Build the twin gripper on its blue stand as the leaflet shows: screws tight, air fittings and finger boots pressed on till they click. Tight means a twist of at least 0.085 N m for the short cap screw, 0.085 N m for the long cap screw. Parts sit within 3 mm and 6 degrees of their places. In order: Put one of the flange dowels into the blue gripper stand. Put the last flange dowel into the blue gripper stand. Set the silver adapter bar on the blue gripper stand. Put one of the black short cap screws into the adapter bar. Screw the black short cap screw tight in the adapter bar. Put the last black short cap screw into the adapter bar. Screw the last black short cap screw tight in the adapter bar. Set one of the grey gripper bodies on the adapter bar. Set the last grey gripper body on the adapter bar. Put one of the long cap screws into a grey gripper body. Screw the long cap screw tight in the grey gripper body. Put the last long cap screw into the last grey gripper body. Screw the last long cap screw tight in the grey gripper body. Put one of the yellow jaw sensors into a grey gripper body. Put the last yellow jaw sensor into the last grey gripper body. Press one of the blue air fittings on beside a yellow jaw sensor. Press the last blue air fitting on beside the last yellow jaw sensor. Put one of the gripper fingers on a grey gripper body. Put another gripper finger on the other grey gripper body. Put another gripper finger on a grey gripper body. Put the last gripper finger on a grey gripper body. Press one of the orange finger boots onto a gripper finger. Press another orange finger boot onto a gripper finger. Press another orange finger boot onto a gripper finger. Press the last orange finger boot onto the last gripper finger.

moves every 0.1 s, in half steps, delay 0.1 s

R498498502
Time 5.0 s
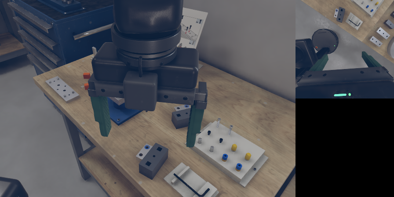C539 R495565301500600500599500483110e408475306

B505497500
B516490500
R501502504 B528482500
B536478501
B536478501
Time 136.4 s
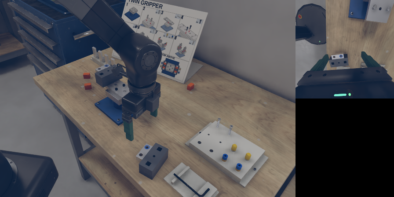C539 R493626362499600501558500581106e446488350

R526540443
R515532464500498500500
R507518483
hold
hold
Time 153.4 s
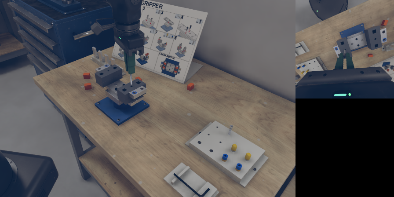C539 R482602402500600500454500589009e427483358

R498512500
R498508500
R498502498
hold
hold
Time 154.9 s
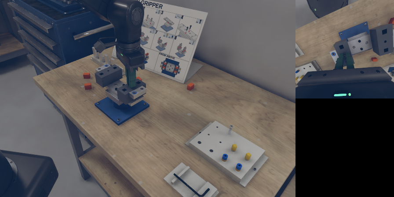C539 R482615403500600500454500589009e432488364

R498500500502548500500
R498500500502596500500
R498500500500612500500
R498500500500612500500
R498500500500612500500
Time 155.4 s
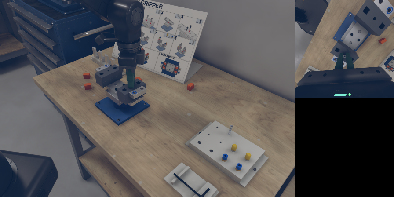C539 R482615403500600500521500598009e432488364

R498500498500612500500
R498500498500612500500
R498500498500612500500
R498500498500612500500
R498500500500614500500
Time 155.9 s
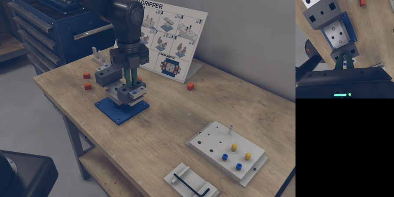C539 R482615403500600500596500527009e432488364

R498500500500614500500
R498500498500612500500
R498500498500612500500
R498500498500612500500
R498500498500612500500
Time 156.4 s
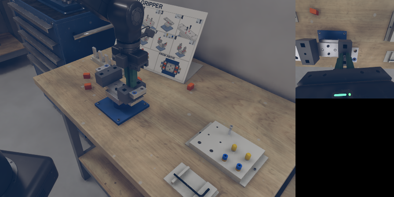C539 R482615403500600500569500427009e432488364

R498500498500612500500
R498500500500612500500
R498500500500612500500
R498500500500612500500
R498500500500614500500
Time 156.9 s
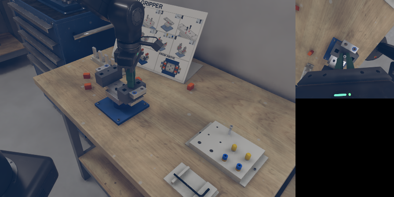C539 R482615403500600500468500405009e433488364

R498500500500614498500
R498500500500612498500
R498500500502612500500
R498500500502612500500
R498500500500612500500
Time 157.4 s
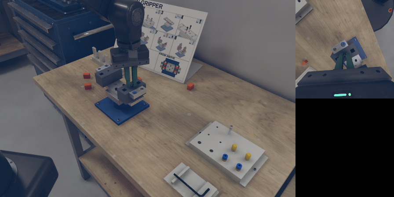C539 R482615403500600500401500484009e433488364

R498500500500604500500
R498500500500564498500
R498500500500522498500
hold
hold
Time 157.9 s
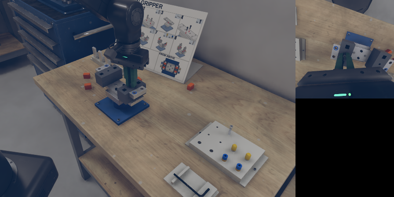C539 R482615403500600500410500544009e432488364

R498500500500500500514
R498500500500500500507
hold
hold
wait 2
R498498498500492500500
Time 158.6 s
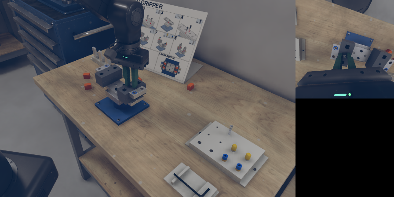C539 R482615403500600500410500544016e432488364

R498498498500450500500
R498498498500406500500
R498498498500388500500
R498498498500384500500
R498498498500384500500
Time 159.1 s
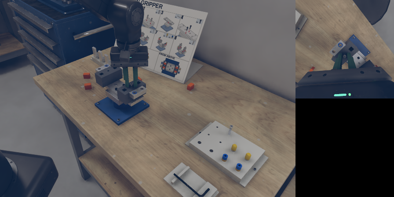C539 R482615403500600500401500486016e432488364

R498498500500384500500
R498500500500384500500
R498500498500384500500
R498498498500384500500
R498498498500384500500
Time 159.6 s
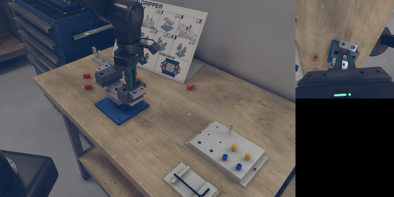C539 R482615403500600500470500405016e432488364

R498498500500384500500
R498498500500384500500
R498498498500384500500
R498498498500384500500
R498498498500384500500
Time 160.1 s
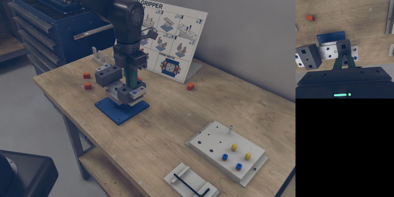C539 R482615403500600500573500431016e432488364

R498498500500382500500
R498500500500382500500
R498500498500384498500
R498498498500384498500
R496496497500384500500
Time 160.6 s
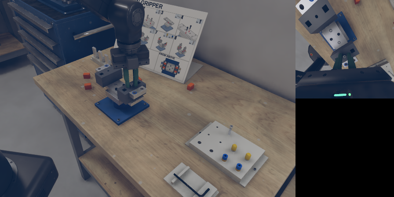C539 R482615403500600500593500536016e433488364

R498498500500384500500
R498498500500384500500
R498498498500384500500
R498498498500384500500
R498500498500384500500
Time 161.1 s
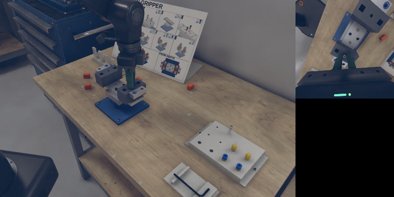C539 R482615403500600500508500600016e432488364

R498500500500392500500
R498498500502434500500
R498498498502478500500
hold
hold
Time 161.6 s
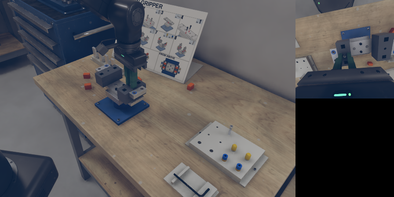C539 R482615403500600500438500579016e433488364

R498498500500502498484
hold
R496498497500500500500
hold
hold
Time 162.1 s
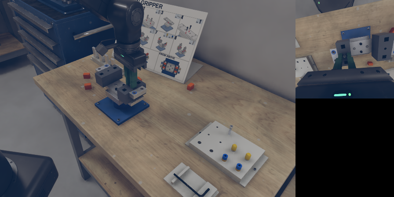C539 R482615403500600500439500579009e432488364

hold
R498498498500508500500
R498498498500550500500
R498498498500594500500
R498498498500612500500
R498498498500616500500
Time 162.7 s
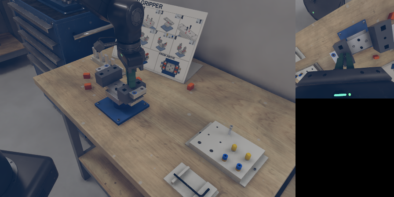C539 R482615403500600500472500596008e432488364

R498498498500616500500
R498498498500616500500
R498498498500616500500
R498498498500616500500
R498498498500616500500
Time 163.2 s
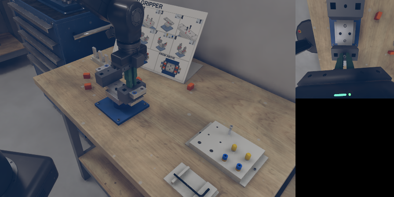C539 R482615403500600500574500567008e432488364

R498498498500616500500
R498498498500616500500
R498498498500616500500
R498498498500616500500
R498498498500616500500
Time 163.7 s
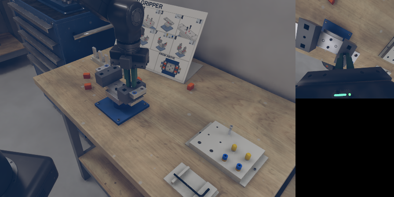C539 R482615403500600500593500462008e432488364

R498498498500616500500
R498498498500616500500
R498498498500616500500
R498498498500616500500
R498498498500616500500
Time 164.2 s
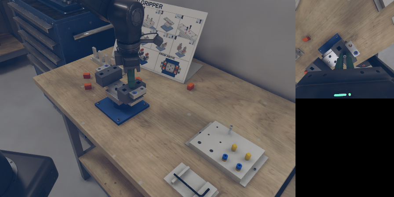C539 R482615403500600500507500400008e433488364

R498498498500616500500
R498498498500616500500
R498498498500616500500
R498498500500616500500
R498498500500616500500
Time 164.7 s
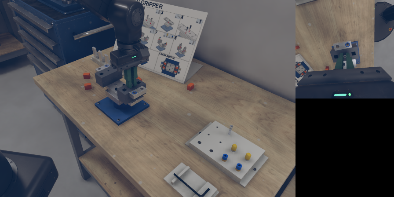C539 R482615403500600500413500451008e433488364

R498498500500616500500
R498498498500608500500
R498498498500566500500
R498498498500522500500
R498498498500504500500
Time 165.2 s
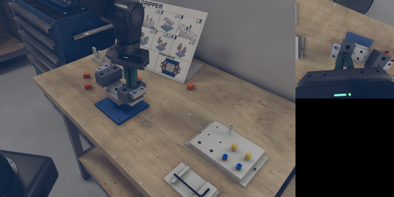C539 R482615403500600500409500542008e433488364

hold
R498498500500500500514
R498498500500500500507
hold
hold
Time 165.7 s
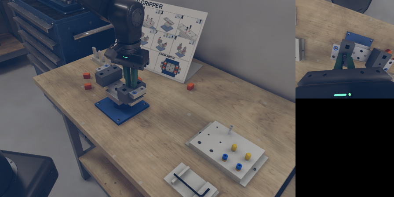C539 R482615403500600500410500544022e433488364

hold
hold
R498498498500492500500
R498498498500450500500
R498498498500406498500
